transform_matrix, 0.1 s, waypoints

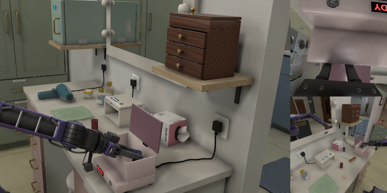R 645 381 94, 28 83 -48, -94 33 1, 32. Camera 1233 -294 594, -61 73 -31, 76 65 4
matrix: -0.167 -0.944 0.283 0.645 -0.454 0.328 0.828 0.381 -0.875 0.010 -0.483 0.094; gripper: 0.032

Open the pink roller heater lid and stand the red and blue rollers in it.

matrix: -0.163 -0.948 0.273 0.645 -0.457 0.318 0.831 0.381 -0.874 0.010 -0.485 0.094; gripper: 0.046
